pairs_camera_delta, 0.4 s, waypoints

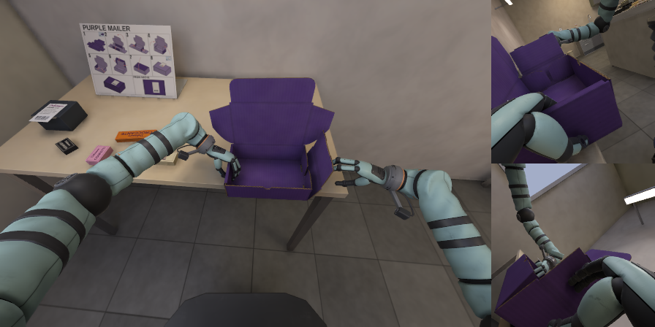R 247 35 523, -69 20 69, -63 -64 -44, 51, tips 13 8 104, 18 71 106, 3 71 105. L -53 45 612, 15 86 48, -99 10 13, 5, tips 15 -33 103, 18 -50 105, 3 -50 105. Base. Head 0 42. Camera 1329, 0 -62 -78

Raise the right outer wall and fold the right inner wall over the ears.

R: position x=-26 y=-14 z=+5 rotation rx=-0.7 ry=-5.2 rz=-10.2 grip=+1 thumb thumb_x=+0 thumb_y=+0 thumb_z=+0 index index_x=-1 index_y=+1 index_z=+0 middle middle_x=+0 middle_y=+0 middle_z=+0 | L: position x=+0 y=+3 z=+2 rotation rx=-0.5 ry=-0.2 rz=+0.2 grip=-5 thumb thumb_x=+1 thumb_y=-11 thumb_z=-4 index index_x=-1 index_y=+8 index_z=-3 middle middle_x=+0 middle_y=+5 middle_z=-3 | base forward=+0 left=+0 turn_left=+0.0 | head pan=-0.2 tilt=-0.1
